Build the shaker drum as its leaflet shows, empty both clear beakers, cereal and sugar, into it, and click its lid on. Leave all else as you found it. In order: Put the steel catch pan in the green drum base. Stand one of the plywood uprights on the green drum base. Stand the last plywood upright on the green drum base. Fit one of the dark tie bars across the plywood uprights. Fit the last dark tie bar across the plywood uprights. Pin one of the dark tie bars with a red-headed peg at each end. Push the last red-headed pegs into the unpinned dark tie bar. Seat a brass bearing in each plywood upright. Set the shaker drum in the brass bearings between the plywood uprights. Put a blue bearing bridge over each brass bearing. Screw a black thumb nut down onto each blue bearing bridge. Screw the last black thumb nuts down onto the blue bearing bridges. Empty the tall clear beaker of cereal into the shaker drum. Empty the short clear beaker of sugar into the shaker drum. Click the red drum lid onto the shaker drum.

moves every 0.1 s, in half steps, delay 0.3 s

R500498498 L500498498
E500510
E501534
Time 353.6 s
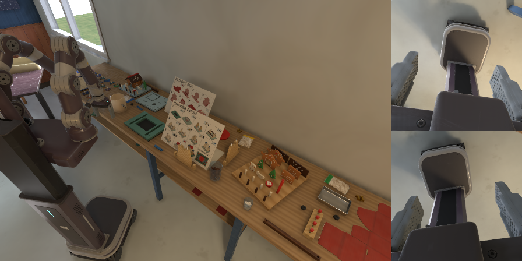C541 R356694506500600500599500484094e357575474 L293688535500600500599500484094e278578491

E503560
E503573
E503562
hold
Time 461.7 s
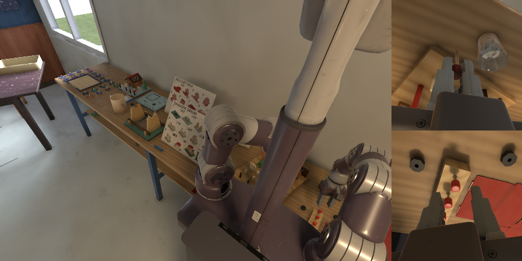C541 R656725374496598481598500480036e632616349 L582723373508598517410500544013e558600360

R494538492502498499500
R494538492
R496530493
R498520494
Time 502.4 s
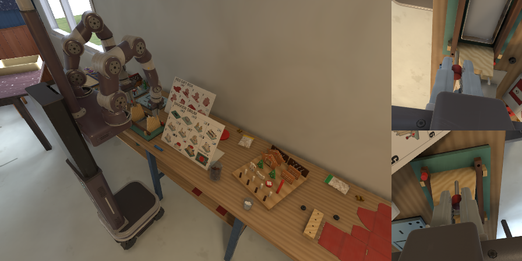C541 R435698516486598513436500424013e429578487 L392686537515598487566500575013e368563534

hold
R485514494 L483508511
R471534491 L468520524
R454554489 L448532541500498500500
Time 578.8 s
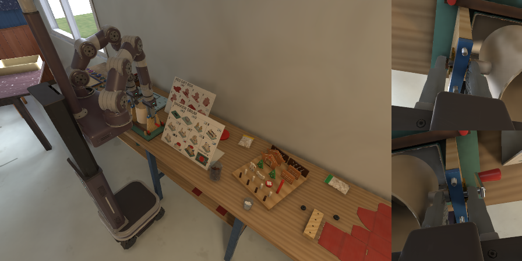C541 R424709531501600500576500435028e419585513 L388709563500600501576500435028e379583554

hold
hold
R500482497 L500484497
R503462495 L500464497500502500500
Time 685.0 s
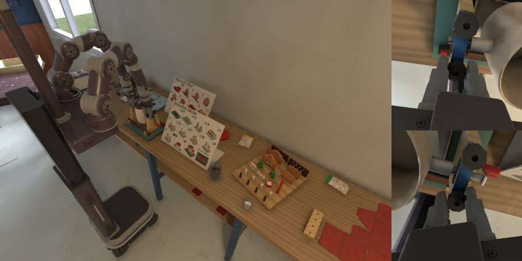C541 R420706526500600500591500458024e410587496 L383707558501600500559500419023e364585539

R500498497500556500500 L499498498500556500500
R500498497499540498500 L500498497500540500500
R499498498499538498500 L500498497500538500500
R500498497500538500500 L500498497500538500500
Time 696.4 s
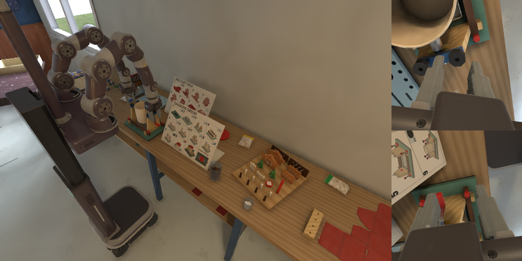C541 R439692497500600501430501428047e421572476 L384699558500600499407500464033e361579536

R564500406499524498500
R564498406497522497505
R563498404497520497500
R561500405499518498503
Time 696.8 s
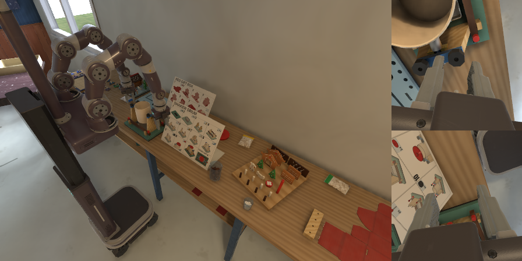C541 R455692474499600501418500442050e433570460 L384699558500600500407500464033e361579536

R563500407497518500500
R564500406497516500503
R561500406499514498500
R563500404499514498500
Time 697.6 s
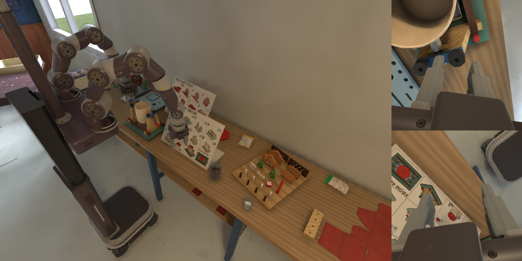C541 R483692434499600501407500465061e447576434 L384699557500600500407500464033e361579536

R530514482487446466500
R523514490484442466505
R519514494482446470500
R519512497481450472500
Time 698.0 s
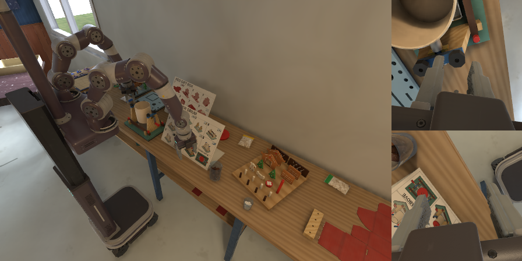C541 R493695424516599498418512443073e449578429 L384699557500600500407500464033e361579536

R517510499482454473505
R513506497479458476500
R510506497478460477500
R504506499484470482500
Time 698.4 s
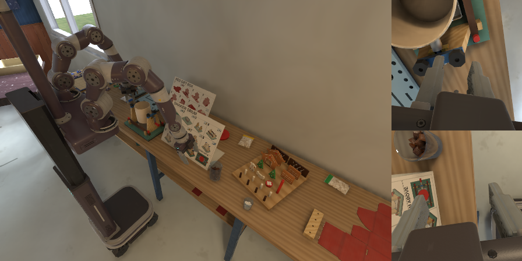C541 R497698424538593496449517415083e442584430 L384699557500600500407500464033e361579536

R502504499492486491500
hold
hold
hold
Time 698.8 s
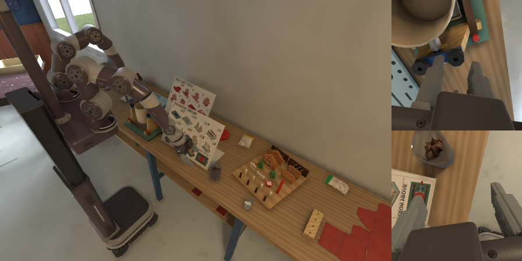C541 R500699423550586495471511405083e429594431 L383699558500600500407500464033e361579536

hold
hold
Re507494499
R500500500497496497505e507496499
R509506498483476486500
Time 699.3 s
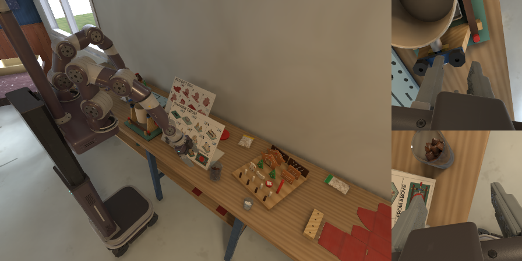C541 R500699423550586495471511405083e429595431 L384699557500600500407500464033e361579536

R516510497467458473503
R517512496456452467500
R520516496454450465500
R530526498468454469500
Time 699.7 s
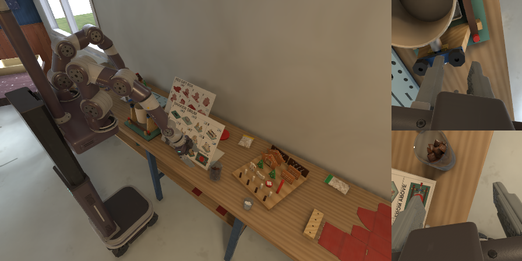C541 R502701423557582494483504402092e430597431 L384699558500600500407500464033e361579537

R538538502488458474500
R541548505514468483500e579556448 Le499500498
R541556507533476490500
R539562509537482494500
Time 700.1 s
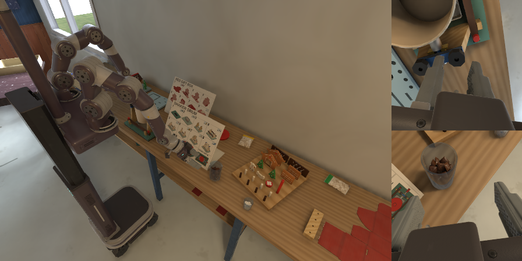C541 R508706423576565497516478404092e436608428 L384699558500600500407500464033e361579536

R532556507530486498500
R519546507
R509532508506496500500
R502514506
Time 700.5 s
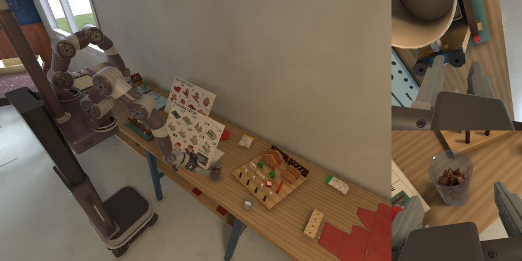C541 R518718424579557523531496405092e449623417 L384699557500600500407500464033e361579536

hold
hold
hold
hold
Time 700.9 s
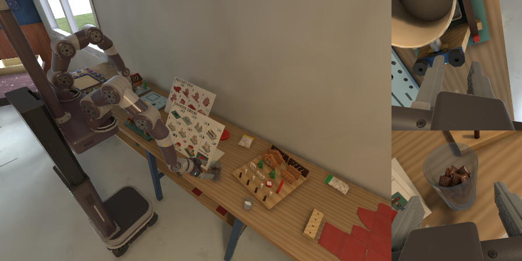C541 R521724425578556528534500406092e450628417 L384699558500600500407500464033e361579536

hold
R494496502 L496500501
hold
L496498501
hold
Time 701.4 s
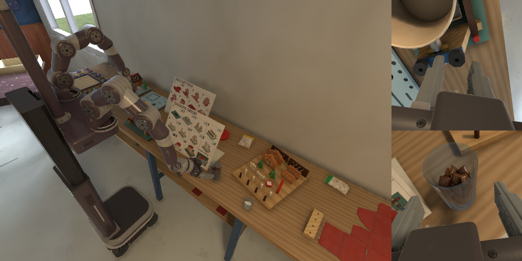C541 R520724425578556528533500406092e450628417 L384699558500600500407500464033e361579536

hold
R511508504 Le495504494
R525518508
R533524511
R539524512
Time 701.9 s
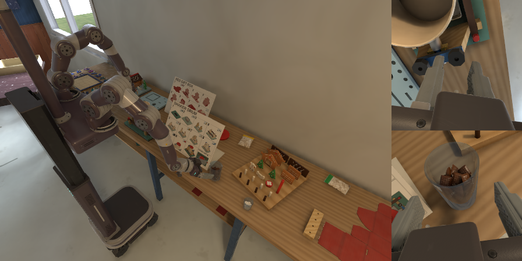C541 R521724426578556528533500406092e451629417 L383699558500600500407500464033e361580536

R536526514
R529522512499502498500
R521514509
R514508507
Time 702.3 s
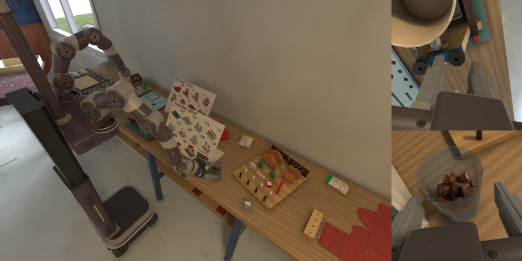C541 R528729428578556528534500406092e453635419 L384699558500600500407500464033e360580536

R505504503
hold
hold
R497498500500500500477
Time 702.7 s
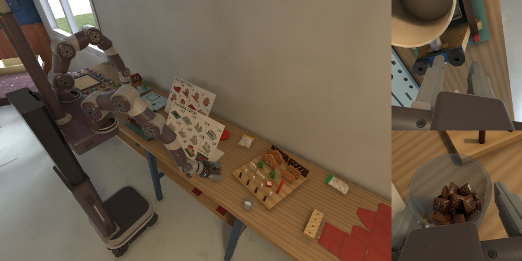C541 R534734430578556527533500406092e455642421 L383699558500600500407500464033e360580536

hold
hold
R497496500
hold
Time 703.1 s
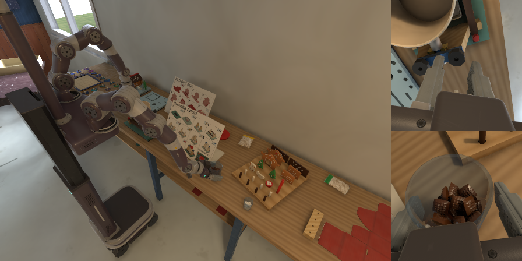C541 R534734430578556527533500406072e455642421 L383699558500600500407500464033e360580536

hold
hold
hold
R497476500 L488498508
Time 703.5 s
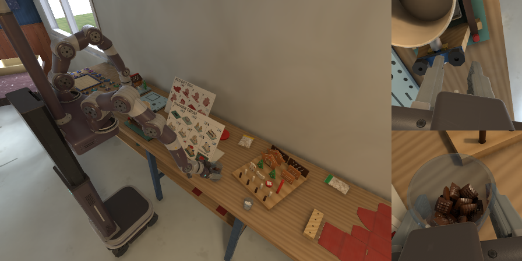C541 R534734430578556527533500406072e455642421 L384699558500600500407500464033e360580536

R497450500 L477498517
R497422500 L469500522
R498402501 L465500524
R500392500 L471498522
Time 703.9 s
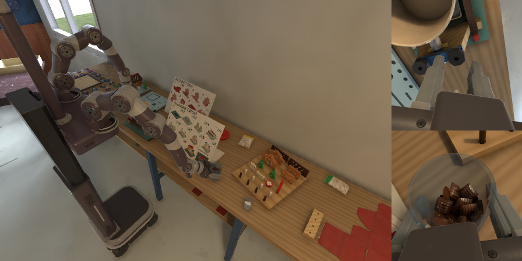C541 R534731430578556527533500406072e455637421 L382699559500600500407500464033e359580537

R500390500 L480498514
R499392498 L490498506
R498390501502498499500
R492394509502496499500
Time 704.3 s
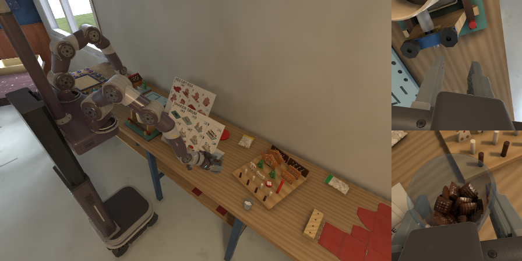C541 R534713430579556527532500405072e454622422 L377699563500600499407500464033e356580540

R483396520499494498500
R464412541497488497500
R448434563496484495500
R436464576496480495500
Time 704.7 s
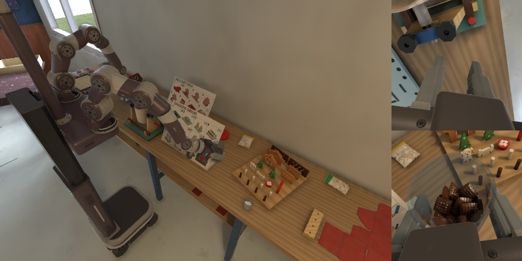C541 R533688431578556528534500406072e448597423 L376699564500600500407500464033e355580540

R430482584498478494500e458480531 Le501500502
R428494585496476493500
R427496586495476494500
R425498585496476495500
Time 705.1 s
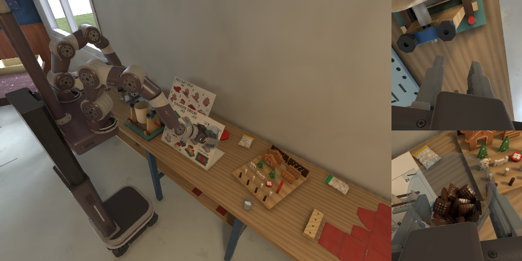C541 R523677443577555534543496410072e441588428 L376699564500600500407500464033e355580540

R425498585496476495500
R425498585496476493500
R425498585496476493500e482488534 Le499500498
R425498585495476494500e493484538 Le497502497
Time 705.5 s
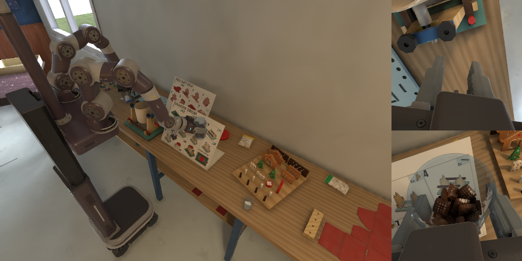C541 R506676463572552546558490419072e431585437 L376699564500600500407500464033e356579540

R425498585495478494500e497484542 Le497502497
R425498585496478495500e492490543 Le497502497
R425498585496476495500e485494544 Le497502497
R424498583495476494500
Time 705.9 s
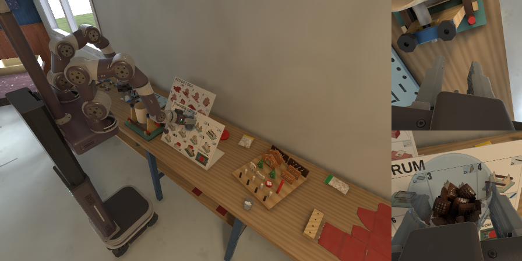C541 R492676480567551554569485429072e428583443 L376699564500600500407500464033e355580540

R424498583496476493500
R421498583498476494500
R422498585496476495500
R424498583495476494500
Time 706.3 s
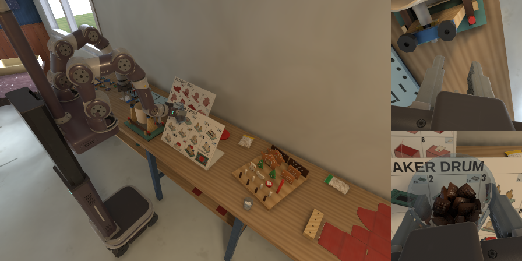C541 R475676500559551563579478443072e423581455 L376699564500600500407500464033e355580539

R424498583495476494500
R424498583496476495500
R424498581496478495500
R423500582495476494500
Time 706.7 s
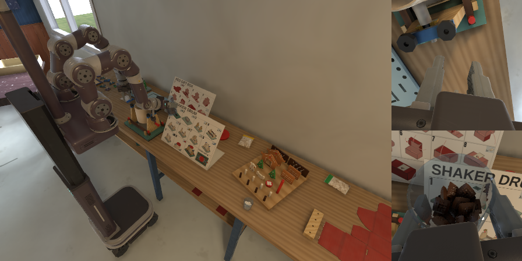C541 R459676518550551570587473458072e415581464 L376699564500600500407500464033e355580539

R424502581495476494500
R437518567496480495500
R449534551497484497500
R469536529
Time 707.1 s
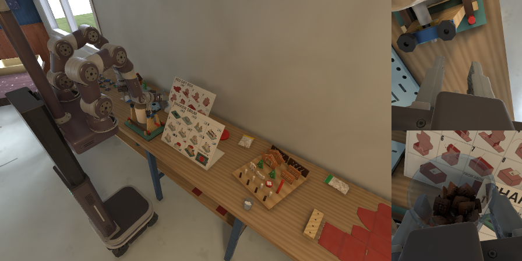C541 R443677536540552575591468474072e408583472 L376699564500600500407500464033e355580539

R488530508
R496516498
hold
R499498498
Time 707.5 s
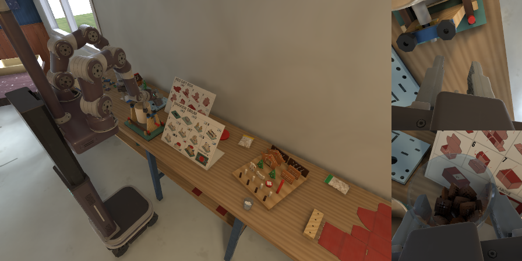C541 R435683546535553577592465482072e406588478 L376699565500600500407500464033e355580539

hold
hold
hold
R502498496 L500498497
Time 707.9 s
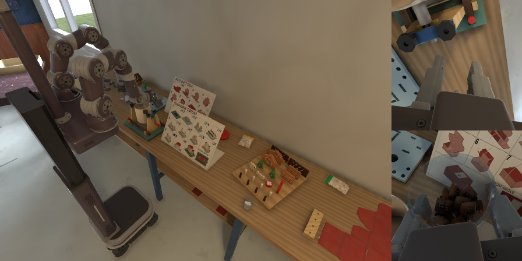C541 R434685546535552578592465482072e406590479 L376699564500600500407500464033e355580539

L502498496
hold
hold
hold
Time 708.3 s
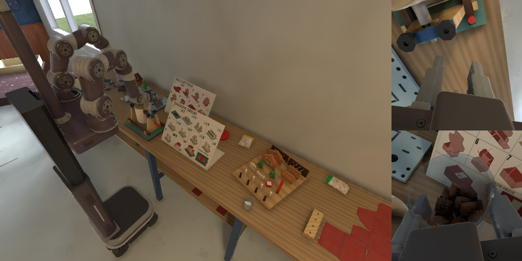C541 R435685546535553578592465482072e407590479 L376699564500600500407500464033e355580539

R497498497499500493500
R496496498499500483500
R492494499495500473500
R489494499493500467500
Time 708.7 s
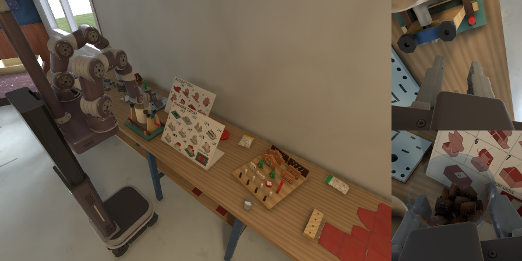C541 R434685546536552578591464482072e406590479 L376699564500600500407500464033e355580539

R486498499493500464500
R487502500494500463500
R492506499493500461500
R493508498493500461500
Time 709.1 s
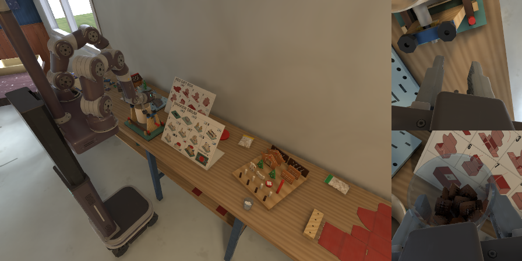C541 R432684546547546575580443485072e401592482 L376699564500600500407500464033e355580539

R496504498494500463500
R497502497493500464500
R497498497493500464500
R497492497494500463500
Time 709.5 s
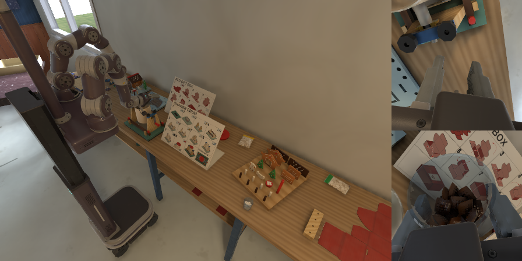C541 R431686546558536573563423488072e396598486 L376699564500600500407500464033e355580539

R497490497494500466500
R496490498494500466500
R496490498495500470500
R493492498495500473500
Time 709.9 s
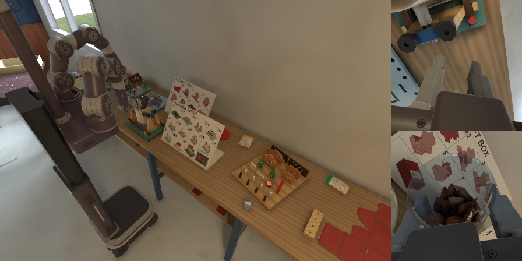C541 R431685546566522572539408493072e392605490 L376699564500600500407500464033e355580539

R493490498497500471500
R493488498497500471500
R492488499495500473500
R492488499494500471500
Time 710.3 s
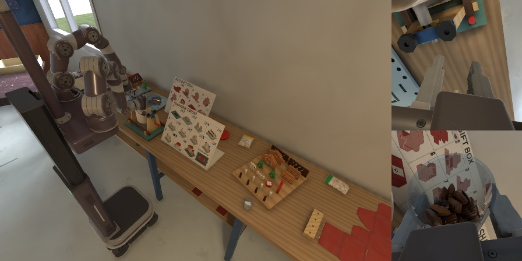C541 R430684547570510571517402497072e389610492 L376699564500600500407500464033e355580539

R490488498494500471500
R490486498497500471500
R489484499497498471500
R487484500495498473500
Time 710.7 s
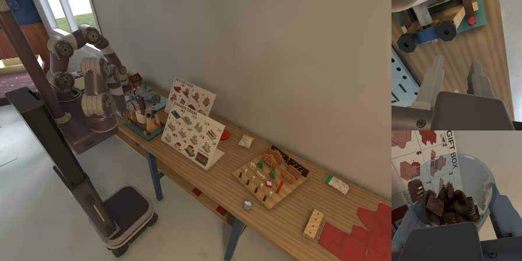C541 R428681547570496571493400502072e387617494 L376699564500600500407500464033e355580539

R487482500495500473500
R486480499497500471500
R486482499497500471500
R484482500495500473500
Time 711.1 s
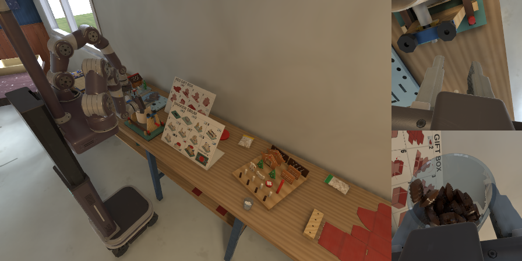C541 R425678548568484572472404505072e386620495 L376699564500600500407500464033e355580539

R484484500495500473500
R484486500497500471500
R484490500495500473500
R484492500495500473500
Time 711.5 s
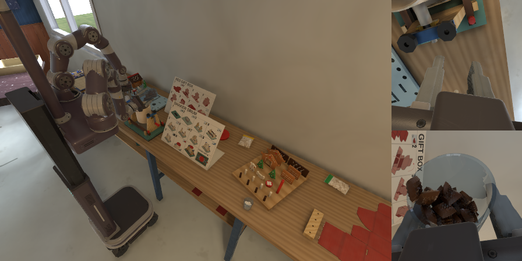C541 R422675548564474572454411509072e385623495 L376699564500600500407500464033e355580539

R487492500497500479500
R492494497498500486500
R495496497
hold
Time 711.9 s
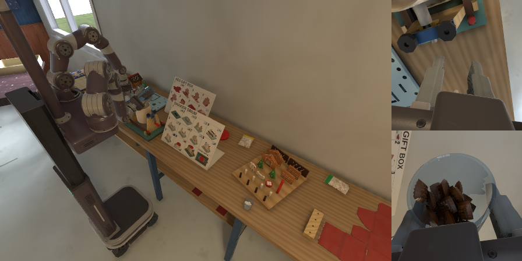C541 R419673549558464573437423512072e385626496 L376699564500600500407500464033e355580539

R500498497500498500500
hold
hold
hold
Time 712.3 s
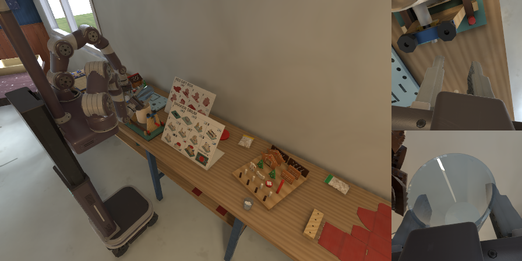C541 R418672549556462573434426512072e385628497 L376699564500600500407500464033e355580539

hold
hold
hold
hold
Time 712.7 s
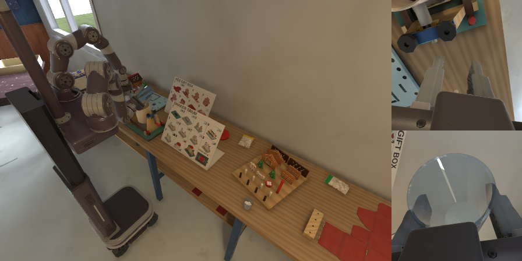C541 R418672549556462574434426512072e386628497 L376699564500600500407500464033e355580539

hold
R500500497500500503500
R507502496502500511500
R515506495504500523500
